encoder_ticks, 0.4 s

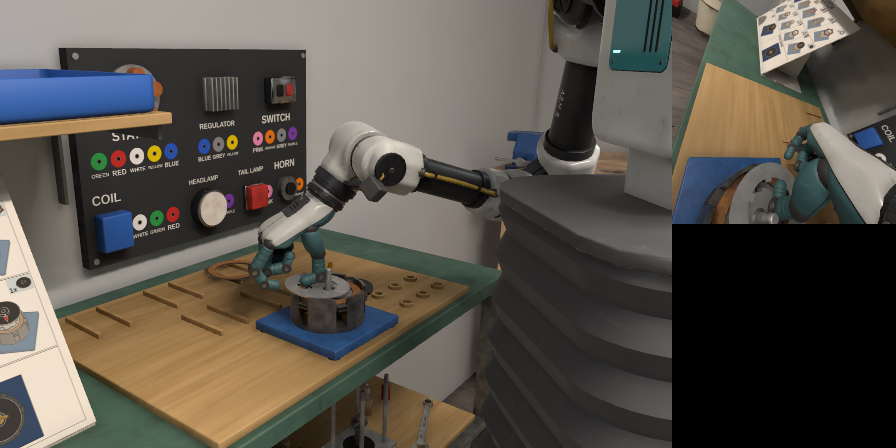R joints -16 28 127 22 -70 4, 366 -298 76, 3 -6 -100, 98 22 1, 18, tips 16 22 107, 18 67 108, 7 44 71, -10 40 63, -21 38 58. Torso joints 437. Base. Camera 397 515 405, -12 -95 -27, -99 12 1
1867,2367,3498,2297,1252,2090,18,16,22,107,18,67,108,7,44,71,-10,40,63,-21,38,58,437,0,0,2048

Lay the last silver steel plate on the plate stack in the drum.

1867,2367,3498,2297,1252,2091,15,17,25,107,17,68,108,7,44,74,-10,40,66,-21,39,59,437,0,0,2048
